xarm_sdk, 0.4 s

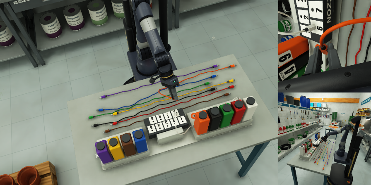R 466 42 144, 60 10 -79, -75 -28 -60, 15. Base. Camera 1222 -237 1443, -55 7 -83, 27 96 -10
arm.set_servo_cartesian([466.1, 41.6, 143.9, -142.7, -5.5, -73.2])
arm.set_gripper_position(117)
base.move(0.0, 0.0, 0.0)

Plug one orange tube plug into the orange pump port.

arm.set_servo_cartesian([474.6, 80.7, 152.0, -147.6, -22.8, -54.2])
arm.set_gripper_position(0)
